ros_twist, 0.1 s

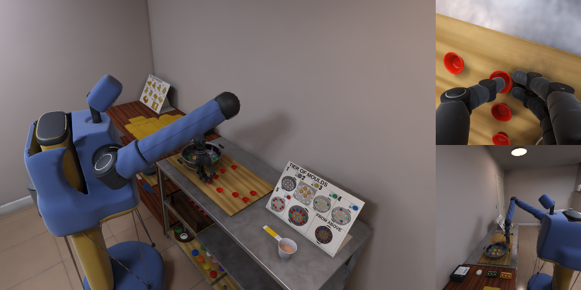R 602 -61 41, 10 -22 -97, -42 87 -24, 10, tips 0 -17 176, 15 15 178, -15 16 178. Base. Camera 60 -1252 1093, 39 76 -52, 90 -44 2

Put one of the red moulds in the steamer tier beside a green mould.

twist: {linear: {x: -0.002, y: -0.004, z: -0.010}, angular: {x: 0.00, y: 0.00, z: 0.00}}
gripper: {position: 0.010}
thumb: {thumb_x: 0.000, thumb_y: 0.000, thumb_z: 0.000}
index: {index_x: 0.000, index_y: 0.000, index_z: 0.000}
middle: {middle_x: 0.000, middle_y: 0.000, middle_z: 0.000}
cmd_vel: {linear: {x: 0.000, y: 0.000}, angular: {z: 0.00}}
